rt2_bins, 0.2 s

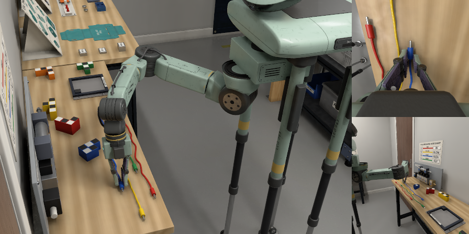R 681 115 27, 0 19 -98, 100 -4 -1, 13. Base. Camera 861 1127 973, -28 -78 -57, -95 32 2

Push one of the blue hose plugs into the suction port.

0 130 128 147 132 133 108 255 128 128 128
